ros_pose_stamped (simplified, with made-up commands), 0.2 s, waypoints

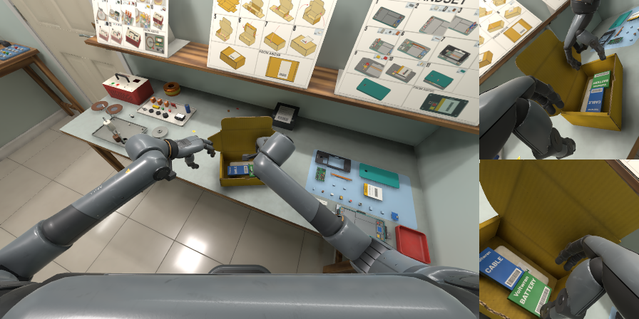R 533 -86 903, 1 -1 -100, 100 5 1, 68, tips 17 4 123, 27 89 125, 6 89 125, -13 40 66. L 503 133 938, 16 -17 -97, -66 71 -24, 52, tips 17 -12 124, 27 -81 125, 6 -81 125, -13 -40 66. Base. Head 0 54. Camera 123 0 1469, 58 0 -81, 0 -100 0
right_pose: {position: {x: 0.5331, y: -0.0855, z: 0.9034}, orientation: {x: 0.690, y: 0.724, z: 0.000, w: 0.009}}
right_gripper: {position: 0.0683}
right_thumb: {thumb_x: 0.0168, thumb_y: 0.0042, thumb_z: 0.1235}
right_index: {index_x: 0.0274, index_y: 0.0891, index_z: 0.1250}
right_middle: {middle_x: 0.0056, middle_y: 0.0890, middle_z: 0.1247}
right_ring: {ring_x: -0.0131, ring_y: 0.0403, ring_z: 0.0664}
left_pose: {position: {x: 0.5031, y: 0.1329, z: 0.9382}, orientation: {x: -0.364, y: 0.924, z: -0.111, w: 0.045}}
left_gripper: {position: 0.0521}
left_thumb: {thumb_x: 0.0167, thumb_y: -0.0122, thumb_z: 0.1236}
left_index: {index_x: 0.0266, index_y: -0.0807, index_z: 0.1246}
left_middle: {middle_x: 0.0056, middle_y: -0.0810, middle_z: 0.1247}
left_ring: {ring_x: -0.0131, ring_y: -0.0404, ring_z: 0.0664}
base: {forward: 0.0000, left: 0.0000, turn_left: 0.000}
head: {pan: 0.000, tilt: 0.950}

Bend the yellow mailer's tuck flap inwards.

right_pose: {position: {x: 0.5316, y: -0.0869, z: 0.9132}, orientation: {x: 0.688, y: 0.725, z: -0.002, w: 0.008}}
right_gripper: {position: 0.0680}
right_index: {index_x: 0.0277, index_y: 0.0897, index_z: 0.1249}
right_middle: {middle_x: 0.0056, middle_y: 0.0891, middle_z: 0.1247}
right_ring: {ring_x: -0.0133, ring_y: 0.0402, ring_z: 0.0656}
left_pose: {position: {x: 0.5030, y: 0.1328, z: 0.9382}, orientation: {x: -0.364, y: 0.924, z: -0.111, w: 0.045}}
left_gripper: {position: 0.0519}
left_thumb: {thumb_x: 0.0166, thumb_y: -0.0121, thumb_z: 0.1236}
left_index: {index_x: 0.0269, index_y: -0.0807, index_z: 0.1246}
left_middle: {middle_x: 0.0056, middle_y: -0.0808, middle_z: 0.1247}
left_ring: {ring_x: -0.0133, ring_y: -0.0407, ring_z: 0.0662}
